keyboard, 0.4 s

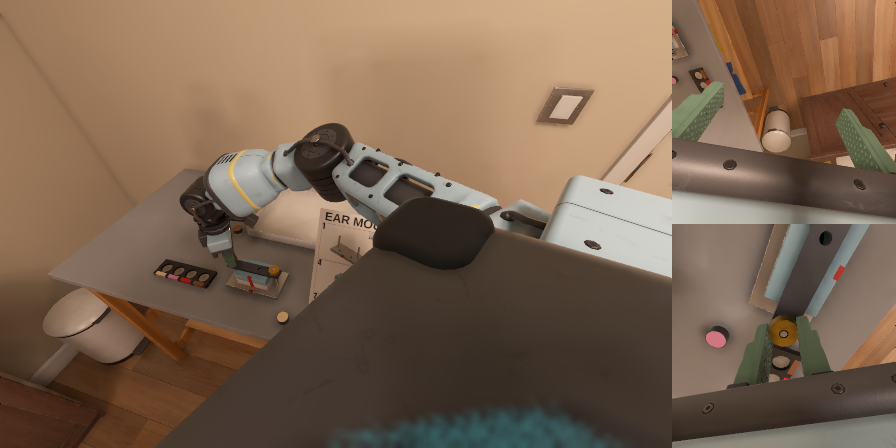R -283 545 434, 0 100 0, 36 0 -93, 25. L -430 149 75, 0 100 0, -68 0 -74, 110. Base. Head -47 44. Camera 1430, 0 69 72, 100 0 0

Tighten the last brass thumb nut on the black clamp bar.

R> e11 x25
